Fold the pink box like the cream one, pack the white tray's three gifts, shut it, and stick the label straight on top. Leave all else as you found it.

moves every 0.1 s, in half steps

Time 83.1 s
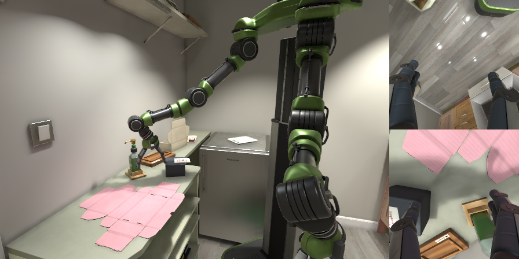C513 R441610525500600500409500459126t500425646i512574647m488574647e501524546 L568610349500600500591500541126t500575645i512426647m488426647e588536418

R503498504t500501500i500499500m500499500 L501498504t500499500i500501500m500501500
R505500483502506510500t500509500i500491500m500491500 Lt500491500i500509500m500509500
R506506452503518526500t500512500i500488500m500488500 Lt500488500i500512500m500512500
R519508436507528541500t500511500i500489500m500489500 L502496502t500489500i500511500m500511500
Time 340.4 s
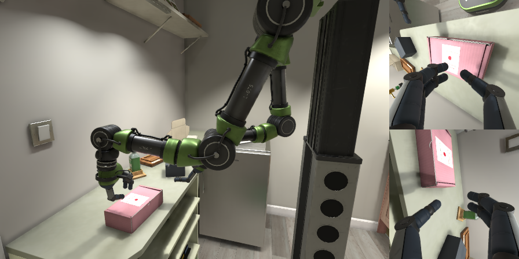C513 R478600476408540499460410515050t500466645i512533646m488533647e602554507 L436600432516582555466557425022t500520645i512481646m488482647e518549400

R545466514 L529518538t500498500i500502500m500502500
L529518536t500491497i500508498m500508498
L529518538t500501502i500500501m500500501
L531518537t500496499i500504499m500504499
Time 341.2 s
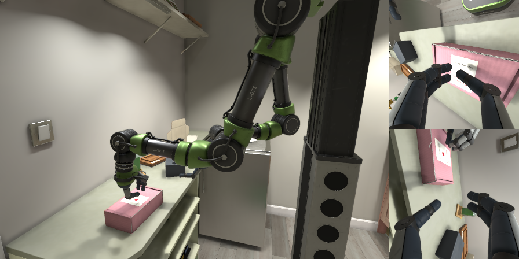C513 R482597477408540499460409515050t500466645i512533646m488533647e608552509 L446607444516582555467557425010t500514645i512486646m488487646e525551402

L520540531
L514542522
L508542511
L505538505
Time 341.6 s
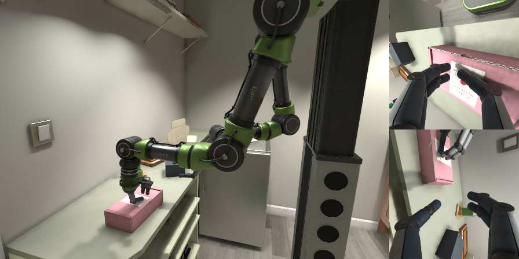C513 R482597477408540499460409515050t500466645i512533646m488533647e608552509 L447614448516582555466557425010t500513644i512485646m488485647e526551403

L502526500
Lt500506503
Lt500510504
Lt500513505
Lt500515506
Lt500517507
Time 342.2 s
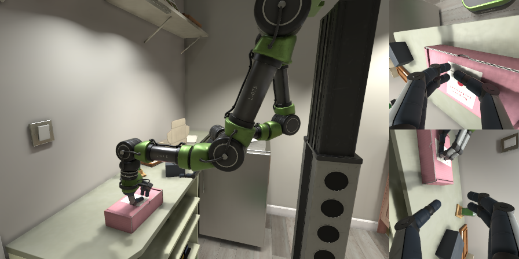C513 R482597477408540499461409515050t500466645i512533646m488533647e608552508 L447615448515582555466557425005t500507642i512485646m488485647e526551403

Lt500519507
Lt500520507
Lt500522507
Lt500523507
Lt500525507
Lt500526507
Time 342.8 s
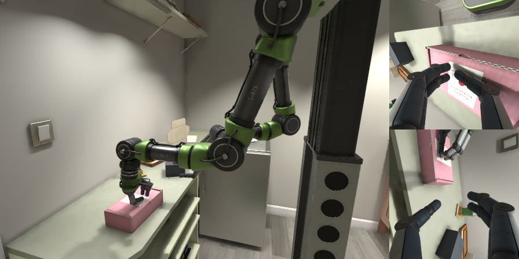C513 R483597477408540499461409515050t500466645i512533646m488533647e608552508 L447615448515582555466557425007t500509643i512485646m488485647e526551403

R498500502 L505516503t500527507
Lt500529507
Lt500530507
Lt500531507
Lt500532507
Lt500532507
Lt500533506
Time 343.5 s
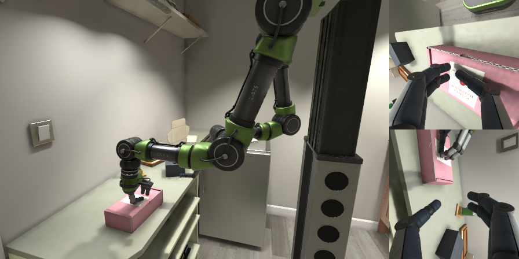C513 R483597478408540499461409515050t500466645i512533646m488533647e608552508 L447614448515582555466557425009t500511644i512485646m488485647e526551404

L502510502t500533506
L498494500t500534506
L487484504
L467484510
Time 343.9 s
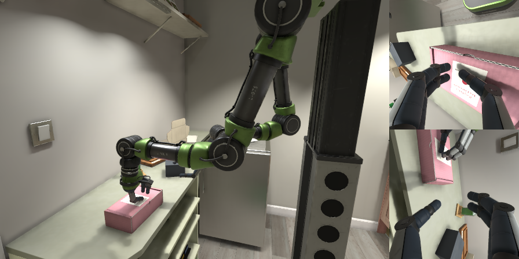C513 R483597478408540499461409515050t500466645i512533646m488533647e608552508 L447612449516582555467557425018t500520647i512485646m488485647e525551404

L459496511
R500500498 L467514510t500519502
L479528506t500515501
L487538504t500513501
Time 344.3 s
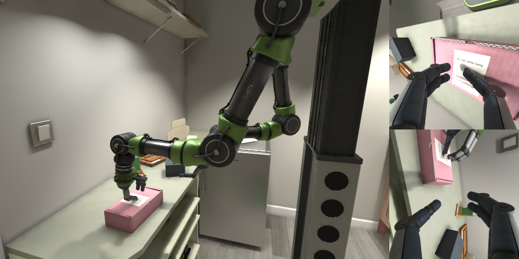C513 R483597477408540499461409515050t500466645i512533646m488533647e608552508 L442611450516582555467557425023t500525648i512485646m488485647e520549406

L491540506t500513502
Lt500514503
L497530509t500515504
hold
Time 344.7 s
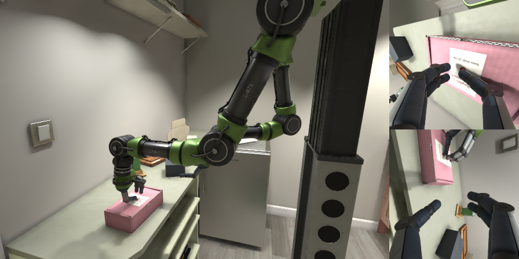C513 R483597477408539499461409515050t500466645i512533646m488533647e608552508 L441613449516582554467556424015t500517645i512485646m488485647e518548406

hold
Lt500520506
hold
Lt500521506
hold
Lt500522506
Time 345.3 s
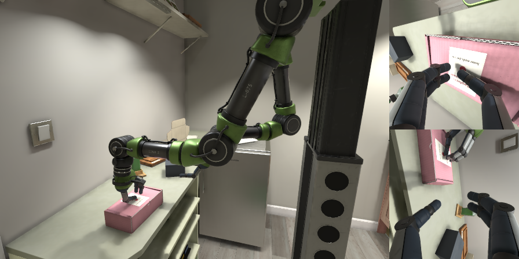C513 R483597477408540499461409515050t500466645i512533646m488533647e608552508 L440613450515582555466556425012t500514644i512485646m488485647e518548406

L504518510
L501498508t500523506
L501476504t500528505i500496500m500495500
L497458492t500536502i500487500m500487500
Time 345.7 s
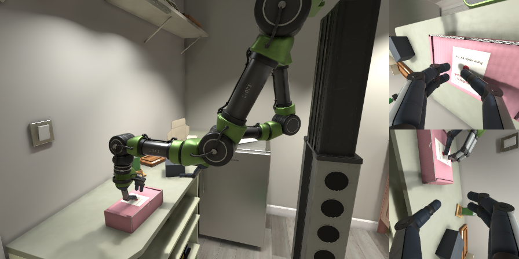C513 R482597478408540499461409515050t500466645i512533646m488533647e608552508 L440611451516582555466557425026t500526648i512483647m488483647e519548406

L493444473t500540497i500483500m500483500
L492442445t500531495i500486500m500486500
L491440424t500507497
L490442410t500483500
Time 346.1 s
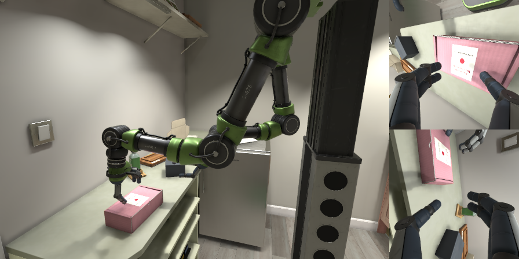C513 R482597478408540499460409515050t500466645i512533646m488533647e608552509 L438601441516582555467557425072t500556645i512468647m488468647e519549404

L488444407t500477501
L488446407t500482500
L487450413
L491466439
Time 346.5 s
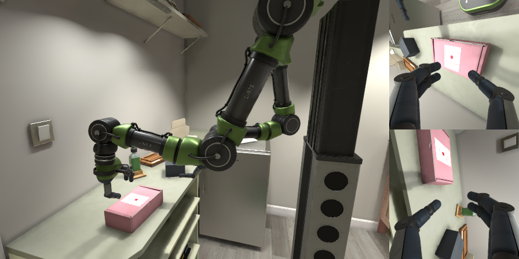C513 R482597477408540499460409515050t500466645i512533646m488533647e608552508 L436592426516582556467557425051t500535646i512467647m488467647e518549399

L496482468
hold
hold
hold
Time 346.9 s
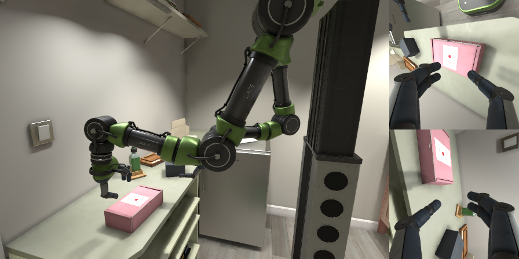C513 R482597477408540499460409515050t500466645i512533646m488533647e608552508 L435591424516582555467557425051t500535646i512467647m488467647e518549398

hold
hold
hold
hold
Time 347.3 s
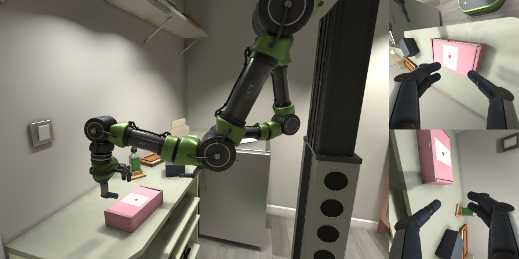C513 R482597477408540499460409515050t500466645i512533646m488533647e608552508 L435591424516582555467557425051t500535646i512467647m488467647e518549398

hold
hold
hold
hold
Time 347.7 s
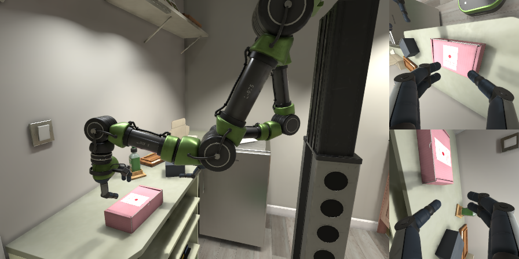C513 R482597477408540499460409515050t500466645i512533646m488533647e608552508 L435591424516582555467557425051t500535646i512467647m488467647e518549398

done
